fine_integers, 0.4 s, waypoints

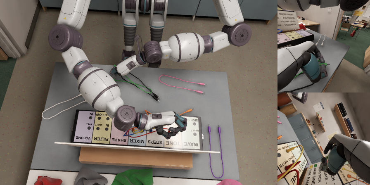R 771 173 191, 37 65 -66, -35 76 55, 7, tips 24 39 134, 26 78 136, 8 54 93. L 377 -143 51, -34 -51 -79, -82 58 -2, 0, tips 24 -42 133, 27 -68 135, 9 -55 82. Base. Camera 1063 -10 1194, -43 0 -90, -5 100 3
77055,17314,19140,-2889,24740,9033,666,2414,3901,13367,2611,7787,13583,806,5427,9273,37660,-14337,5057,11580,-22531,4208,0,2411,-4188,13339,2739,-6799,13540,868,-5457,8165,0,0,0

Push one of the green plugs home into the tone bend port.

77070,17320,19091,-2885,24745,9034,636,2385,3846,13371,2579,7769,13584,798,5439,9252,37998,-13870,5742,11465,-22712,4114,0,2511,-4639,13139,2839,-6399,13340,868,-5471,8172,1,7,2
